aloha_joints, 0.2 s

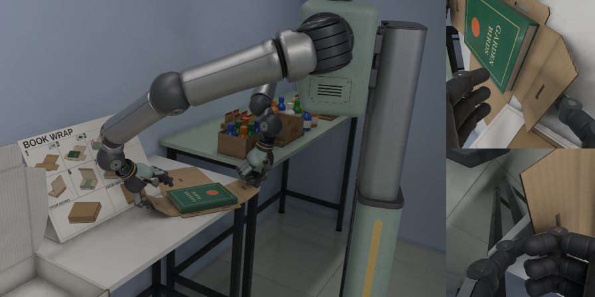R joints 59 54 -119 128 -46 -58 119, 275 -234 20, 21 -4 -98, 86 49 16, 0, tips 0 2 144, 23 11 108, 0 12 108, -23 11 108. L joints 71 15 -114 50 -42 48 19, 536 17 60, -34 -64 -69, 32 61 -72, 70, tips 0 45 145, 23 -43 147, 0 -43 147, -23 -43 147. Torso joints 819. Base. Camera 43 1305 704, 21 -92 -34, -97 -23 4
[1.245, 0.257, -1.998, 0.876, -0.736, 0.844, 0.337, 0.55, 0.000, 0.045, 0.145, 0.023, -0.043, 0.147, 0.000, -0.043, 0.147, -0.023, -0.043, 0.147, 1.037, 0.938, -2.078, 2.234, -0.804, -1.004, 2.076, 0.00, 0.000, 0.002, 0.144, 0.023, 0.011, 0.108, 0.000, 0.012, 0.108, -0.023, 0.011, 0.108, 0.819, 0.000, 0.000, 0.000]

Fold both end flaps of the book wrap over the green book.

[1.246, 0.258, -1.997, 0.878, -0.736, 0.844, 0.337, 0.55, 0.000, 0.045, 0.144, 0.023, -0.044, 0.147, 0.000, -0.042, 0.147, -0.023, -0.043, 0.147, 1.053, 0.988, -2.086, 2.219, -0.735, -0.963, 1.976, 0.00, 0.000, 0.000, 0.145, 0.023, 0.011, 0.109, 0.000, 0.012, 0.109, -0.023, 0.011, 0.108, 0.819, 0.000, 0.000, 0.000]
